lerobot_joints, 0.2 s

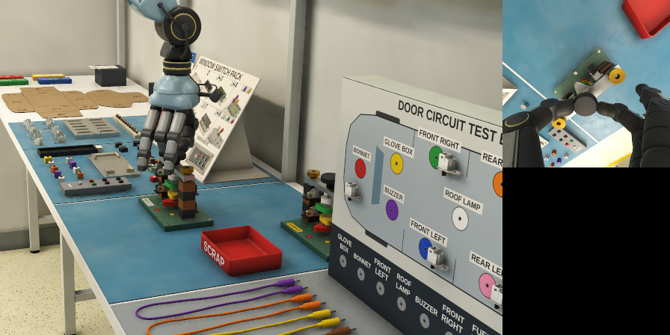R joints -38 28 -37 110 21 49 133, 654 93 140, 0 -1 -100, -80 -60 1, 35, tips 0 -31 159, 30 95 176, 0 27 160, -30 95 176. Torso joints 450. Base. Camera -37 -1268 564, 52 80 -28, 84 -54 4
{"j1.pos": -38.2, "j2.pos": 28.4, "j3.pos": -36.7, "j4.pos": 110.0, "j5.pos": 21.5, "j6.pos": 49.0, "j7.pos": 133.4, "grip.pos": 23, "thumb_x.pos": 0.0, "thumb_y.pos": -31.4, "thumb_z.pos": 158.5, "index_x.pos": 30.3, "index_y.pos": 94.6, "index_z.pos": 176.1, "middle_x.pos": 0.0, "middle_y.pos": 26.6, "middle_z.pos": 160.5, "ring_x.pos": -30.3, "ring_y.pos": 95.1, "ring_z.pos": 176.3, "t1.pos": 449.8, "forward.pos": 0.0, "left.pos": 0.0, "turn_left.pos": 0.0}

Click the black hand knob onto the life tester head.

{"j1.pos": -37.8, "j2.pos": 29.1, "j3.pos": -36.3, "j4.pos": 110.2, "j5.pos": 22.0, "j6.pos": 48.3, "j7.pos": 133.0, "grip.pos": 13, "thumb_x.pos": 0.0, "thumb_y.pos": -14.7, "thumb_z.pos": 150.7, "index_x.pos": 30.3, "index_y.pos": 94.7, "index_z.pos": 176.0, "middle_x.pos": 0.0, "middle_y.pos": 1.8, "middle_z.pos": 148.0, "ring_x.pos": -30.3, "ring_y.pos": 95.8, "ring_z.pos": 175.6, "t1.pos": 449.2, "forward.pos": 0.0, "left.pos": 0.0, "turn_left.pos": 0.0}
